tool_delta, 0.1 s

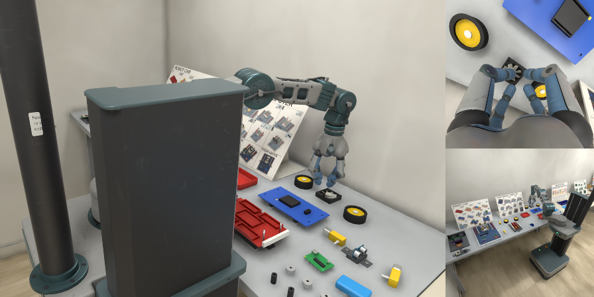R 357 490 954, -1 100 -1, -43 0 90, 29, tips 0 -24 157, 24 0 157, 0 24 158, -25 0 157. Base. Camera 558, 2 39 92, 100 -5 0

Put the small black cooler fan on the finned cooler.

R486491503500499486500t500500500i500500500m500500500r501500500 B500500500
